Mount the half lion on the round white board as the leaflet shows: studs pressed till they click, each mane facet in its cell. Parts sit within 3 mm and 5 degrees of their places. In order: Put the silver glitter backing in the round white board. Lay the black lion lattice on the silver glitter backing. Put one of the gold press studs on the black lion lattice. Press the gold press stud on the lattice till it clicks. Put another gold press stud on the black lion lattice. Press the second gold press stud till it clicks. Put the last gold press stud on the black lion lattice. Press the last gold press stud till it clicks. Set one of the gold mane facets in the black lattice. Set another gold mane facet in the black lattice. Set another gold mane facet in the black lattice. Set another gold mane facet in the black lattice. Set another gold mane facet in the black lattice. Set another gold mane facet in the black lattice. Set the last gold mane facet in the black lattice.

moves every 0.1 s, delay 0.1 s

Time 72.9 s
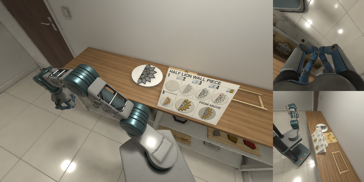C552 R387660347500600500409500542011t500484657i515500657m500515657r485500658e452571325

B522499413
B522499415
B520499417
B519499421
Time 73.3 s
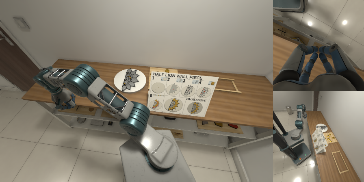C552 R387660347500600500409500542011t500484657i515500657m500515657r485500658e451571321

B519499426
B517499432
B515499438
B514499445
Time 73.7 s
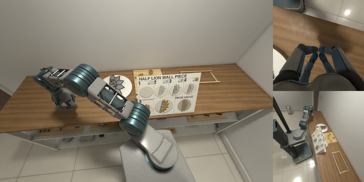C552 R387660346500600500409500542011t500484657i515500657m500515657r485500658e451571321

R500499499 B512499454
R499500499 B510499463
B507499473
B505500482
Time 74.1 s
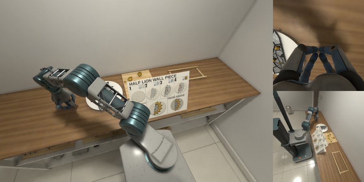C552 R387660346500600500410500543011t500484657i515500657m500515657r485500658e451571321

R500500499 B503500491
R500499498
hold
hold
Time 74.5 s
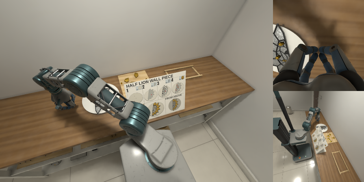C552 R387660346500600500409500542011t500484657i515500657m500515657r485500658e451571321

hold
R501500501t500499500i502500500m500502500r498500500 B500500500
R506500505t500491500i510500500m500510500r491500500
R514500512500499500500m500509500r491500500
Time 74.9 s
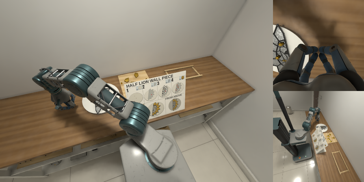C552 R387659346500600500409500542012t500484657i515500657m500515657r485500658e451571321

R524500522
R532500528500499500500
R538500534500498500500
R541500537
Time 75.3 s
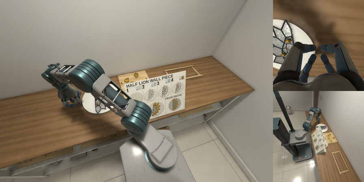C552 R395660354499600500409499541029t500476657i524500657m500524657r476500658e457568326

R543501538500498500500
R543501538
R542500538500498499500
R542500538500498499500
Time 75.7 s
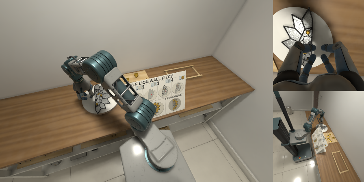C552 R413660370499600500408499539029t500476657i525500657m500524657r476500658e468564334

R542501538500498500500
R543501538500498500500
R543501538500498499500
R542501537500498499500
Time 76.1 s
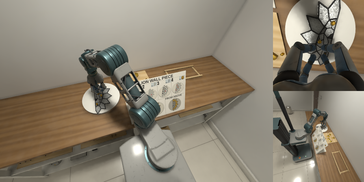C552 R430660386499600500407499536029t500476657i525500657m500524657r476500658e478563342

R542501538500498500500
R543501538
R542500538500498500500
R541500537
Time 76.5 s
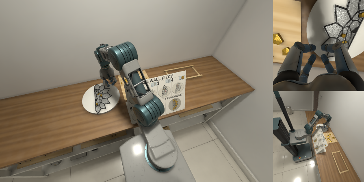C552 R448661402500600500406500533029t500476657i525500657m500524657r476500658e488564350

R536502532500498500500
R530503527
R519506517
R509509508
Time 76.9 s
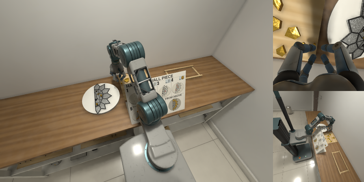C552 R463661415499600499405500531029t500476657i525500657m500524657r476500658e495567358

R503508502
R500504500
R500502500
hold
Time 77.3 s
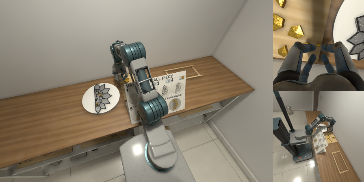C552 R466664418500600499405500531029t500476657i525500657m500524657r476500658e496569360

hold
hold
R500507499
R500515498
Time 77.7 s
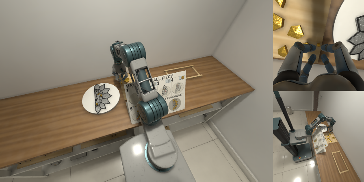C552 R466665418500600500405500531029t500476657i525500657m500524657r476500658e496569360

R501523498
R501526498
R501523498
R500516499
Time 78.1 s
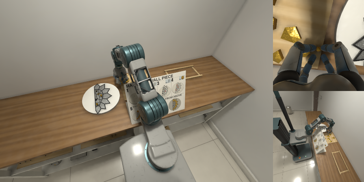C552 R466674417500600499405500531030t500476657i525500657m500524657r476500658e495572362

R500508500
hold
hold
Rt500505500i495500500m500494500r506500500
Rt500511500i489500500m500488500r512500500
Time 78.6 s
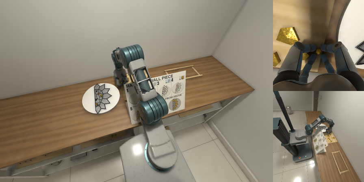C552 R466677417500600500405500531029t500476657i525500657m500524657r476500657e495573363

Rt500511500m500488500
Rt500501499i499500499m500498499r502500499
Rt500503498i495500498m500494497r506500497
Ri495500497
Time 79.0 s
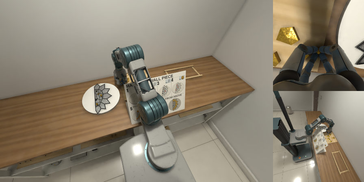C552 R466677417500600500405500531013t500483657i517500657m500516658r484500657e495573363

hold
Rr504500498
hold
hold
R499493500
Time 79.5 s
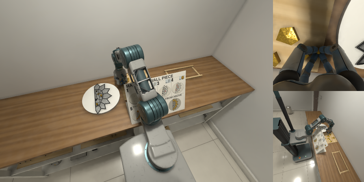C552 R466677417500600500405500531011t500484657i516500656m500515657r486500657e495573363

R497485498
R488479494
R478479488
R466481483
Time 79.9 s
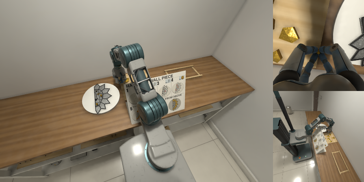C552 R462671415499600500405499531011t500484657i516500656m500515657r486500657e494571361

R459483479
R455485477
R455486477
R455487477
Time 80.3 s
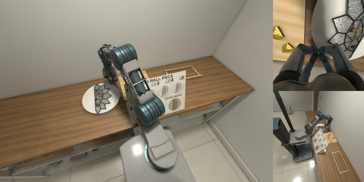C552 R448665408500600500405500531011t500484657i516500656m500515657r486500657e486569355

R455487477
R455488477500499500500
R457489478
R464492481500500500500
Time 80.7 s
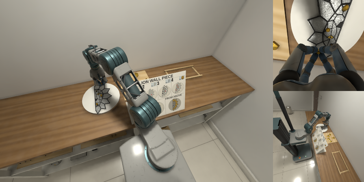C552 R427659397500600500405500530011t500484657i516500656m500515657r486500657e476569349

R472495485
R483502492
R492506496
R498507499
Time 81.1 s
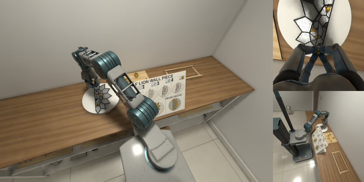C552 R417658391500600500405500530011t500484657i516500656m500515657r486500657e469572345

R500504500
hold
hold
hold
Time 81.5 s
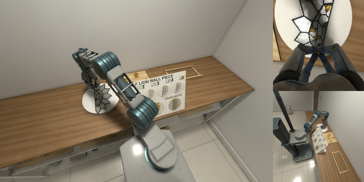C552 R416660391500600500405500530011t500484657i516500656m500515657r486500657e468573345

hold
R500508500
R499517500
R499524500
R499525500
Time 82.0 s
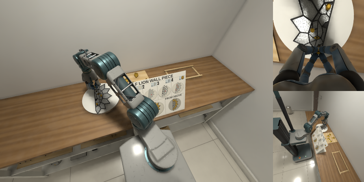C552 R416663391500600500405500530011t500484657i516500656m500515657r486500657e467574346

R500520499
R500514500
R500507500
hold
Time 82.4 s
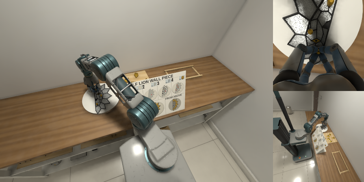C552 R416671391500600500405500530011t500484657i516500656m500515657r486500657e466577347

hold
Ri497500499m500496498r503500499
Rt500501500i499500500m500499500r501500500
Rt500499500i501500500m500501500r499500500
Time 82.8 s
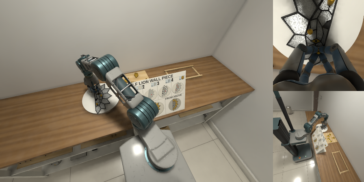C552 R416672391500600500405500530011t500484657i516500656m500515657r485500657e466577347

Rt500497500i503500500m500503500r497500500
Rt500496500i503500500m500503500r497500500
Rt500497500i503500500
Ri501500500m500503500r497500500
Rt500499500i501500500m500503500
R500499500r498500500
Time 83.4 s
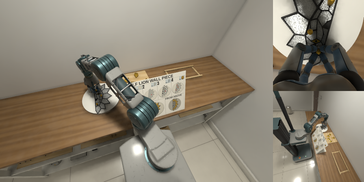C552 R416672391500600500405500530019t500480657i520500657m500519657r481500657e466577347

R500496500r498500500
R500493500t500504500i497500500m500495500r504500500
Ri497500500m500495500
R500498500i497500500m500495500
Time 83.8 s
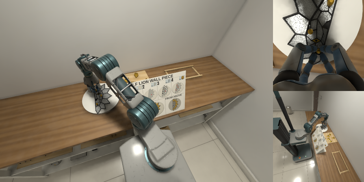C552 R416670391500600500405500530018t500482657i519500657m500519657r481500657e466577347

Rt500504500i497500501m500495500r504500500
Rt500504501i497500501m500495500r504500501
Rt500504500i496500500m500495500r504500500
Rt500505500i495500500m500499500r505500500
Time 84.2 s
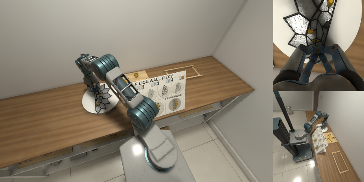C552 R416670391500600500405500530009t500486657i516500657m500514658r486500657e466577347

Rt500500499i495500500r503500500
Rt500501500i499500500m500498499r501500500
Rt500504498i495500497m500491496r507500496
Rt500506497i493500495m500490495r509500495
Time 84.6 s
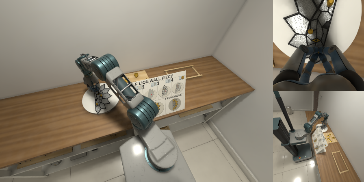C552 R416670391500600500405500530006t500487658i513500658m500512658r488500658e466577347

R500503500t500506497i492500496
R500506500m500491496
R500509500
R500511500
R501512500m500492496
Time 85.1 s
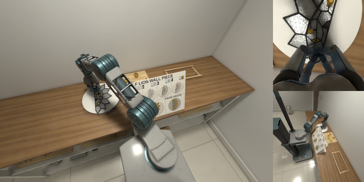C552 R416670391499600500405499530003t500489657i512500657m500511657r489500657e466577348

R501513500
hold
R501512500
R501509500
R501507500t500503499i495500498m500494498r505500498
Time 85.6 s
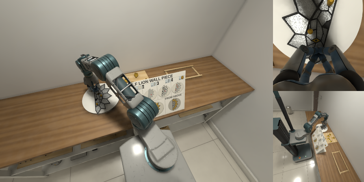C552 R415671392499600501405499530003t500489657i511500657m500511657r489500657e465577348

R501506500t500501499i498500499m500498499r502500499
Rt500499500i501500500m500501500r499500500
Rt500497500i503500500m500503500r497500500
Rt500495500i505500500m500505500r495500500
Rt500492500i508500500m500509500r492500500
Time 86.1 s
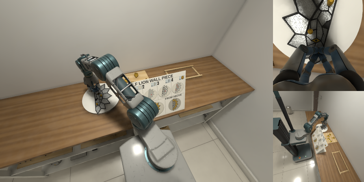C552 R416671391499600500405499530006t500487657i513500657m500513657r487500657e466577347

Rt500492501i509500501m500509500r491500500
Ri508500501m500508500r494500500
Rt500499500i502500500m500502500r498500500
Rt500504500i496500500m500496500r504500500
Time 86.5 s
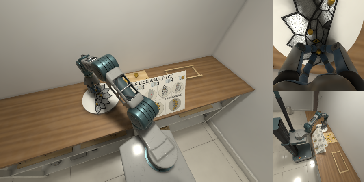C552 R416672391500600500405500530024t500479657i522500657m500522657r479500657e466577347

Ri495500500m500496500
Rt500504500m500496500r504500500
Rt500501500i499500500m500499500r501500500
Rt500503499i495500498m500495498r505500498
Rt500501500i498500500m500497500r502500500
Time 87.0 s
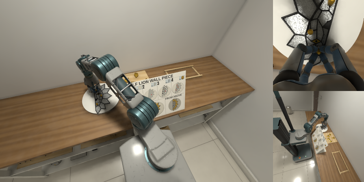C552 R416672391500600500405500530016t500483657i518500657m500518657r483500657e466577347

Rt500503499i495500498m500496498r505500498
R500500500t500505497i491500495m500491496r508500496
Rt500507496i488500494m500489494r511500494
Rt500505498i491500496m500492496r508500496
R500499500t500504498i492500496
R500498500
R500496500
R500493500
R500488500t500505497i490500495m500491495r509500495
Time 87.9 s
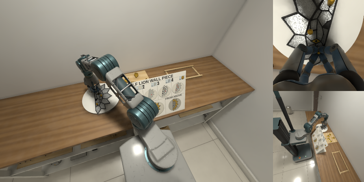C552 R416671391500600500405500530009t500486656i515500656m500515656r486500656e466577347

R500484500t500501500i497500499m500498499r502500499
R500482500t500501500i498500499m500498499r502500499
R501480500i496500498m500497498r504500498
R500482500t500497502i504500503m500503503r496500503
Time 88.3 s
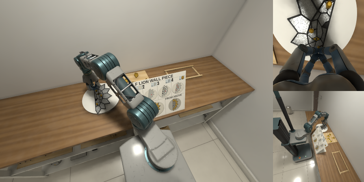C552 R416665391500600500405500530005t500488655i512500655m500512654r489500655e467575346

R500487500t500499500i500500501m500500501r500500501
R500493500t500503498i494500497m500494497r506500497
R500496500t500498501i502500501m500502501r498500501
Rm500503502
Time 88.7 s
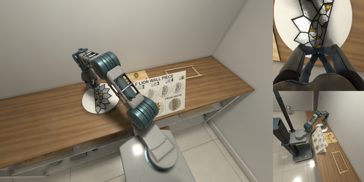C552 R416660391500600500405500530005t500487655i511500655m500512655r489500655e468573345

Rr496500502
Rt500499501
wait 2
R508500500500498500500t500488500i513500500m500512500r487500500
R518500500500495500500t500478500i523500500m500523500r477500500
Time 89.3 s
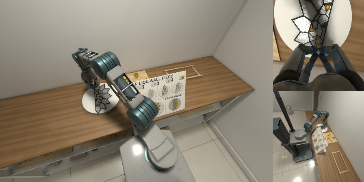C552 R416659391500600500405500530012t500484658i515500657m500515657r485500657e468573345

R532500501500492500500t500479500
R543501501500489500500r486500500
R551501501500486500500i506500500
R555501501500485500500t500499500
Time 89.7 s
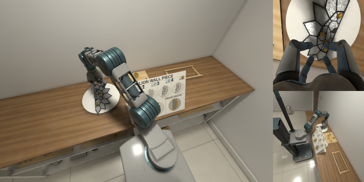C552 R425660391500600500402500522052t500464658i535500657m500535658r465500657e476567345

R556501501500485500500
R556501500499485499500
R556501501499485499500
R556501501499485499500
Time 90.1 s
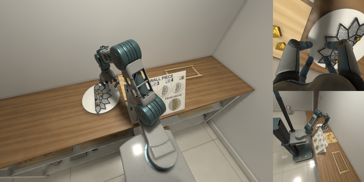C552 R451660392499600500400499498058t500461658i538500657m500538658r462500657e492558344

R556501501500485499500
R556501501500485500500
R556501501500485500500
R556501501500485499500
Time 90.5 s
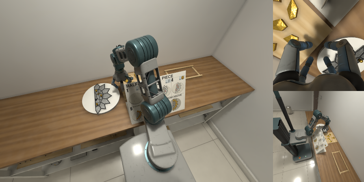C552 R474661392500600500403500475058t500461658i538500657m500538658r462500657e507554343

R555501500500485499500
R554501500499486499500
R549502501499487500500
R539503501500489500500
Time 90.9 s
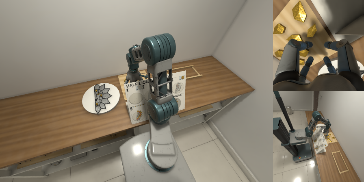C552 R497661393500600500411500455058t500461658i538500657m500538658r462500657e521551341

R524505501500493499500
R512507500500497499500
R505507500
R501504500
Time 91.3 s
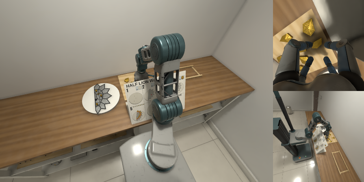C552 R509663393500600500416500445058t500461658i538500657m500538658r462500657e527551342

R500502500
hold
hold
hold
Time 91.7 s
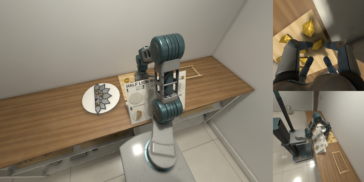C552 R510665393500600500416500445058t500461658i538500657m500538658r462500657e527551342

R499507500
R499515500
R499523500
R499525500
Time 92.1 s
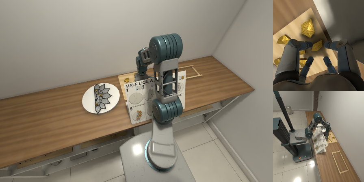C552 R509669393500600500416500445058t500461658i538500657m500538658r461500657e526552344

R499522500
R500515500
R501507500
R501502500
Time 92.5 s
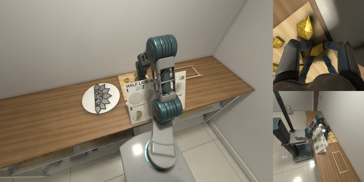C552 R509677393500600500416500445058t500461658i538500657m500538658r461500657e524556350

hold
Rt500505500i495500500m500495500r505500500
hold
Rt500505500m500495500r505500500
Rt500505500i495500500m500495500r505500500
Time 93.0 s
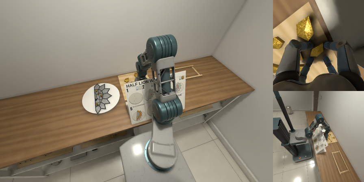C552 R509677393500600500416500446051t500465658i535500657m500535658r465500657e524556350

Rt500501500i499500500m500499500r501500500
Rt500504498i495500498m500495498r506500498
Ri495500498
Rt500504499i494500498m500495498r506500498
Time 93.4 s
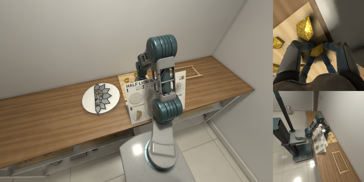C552 R509677393500600500416500446044t500468657i533500657m500532657r467500657e524556350

hold
Rm500498500
Ri496500499
hold
